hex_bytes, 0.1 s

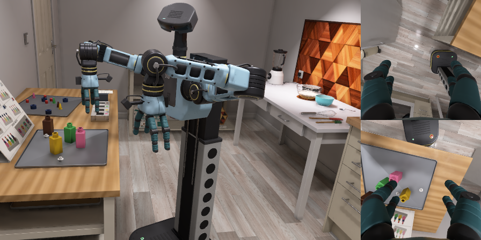R -345 399 1229, 0 100 0, 40 0 -91, 92, tips 19 -54 131, 19 55 132, -19 55 132, -19 -55 132. L -61 359 840, 0 100 0, -52 0 85, 112, tips 19 66 131, 19 -66 131, -19 -66 131, -19 66 131. Base. Camera 1482, 2 33 94, 100 -7 0

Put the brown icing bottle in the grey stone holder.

7316E38607F880592657C80082080A8007CF80B8007CF80B80083180B800800800800800800000800800800800800800800800800800800800800800800
